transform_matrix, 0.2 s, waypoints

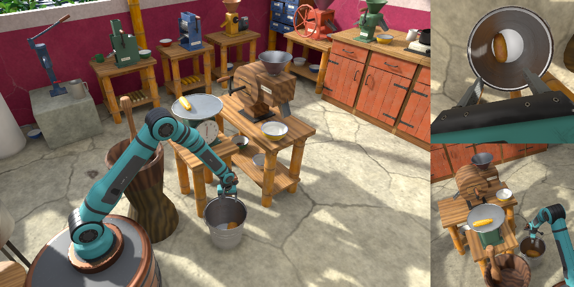R 686 -436 369, 5 -3 -100, -42 91 -5, 85. Camera -388 -944 1705, 70 38 -60, 44 -89 -4
matrix: -0.906 -0.420 0.050 0.686 -0.422 0.906 -0.034 -0.436 -0.031 -0.052 -0.998 0.369; gripper: 0.085

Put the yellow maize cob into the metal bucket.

matrix: -0.891 -0.452 0.043 0.684 -0.453 0.891 -0.036 -0.430 -0.022 -0.051 -0.998 0.442; gripper: 0.057
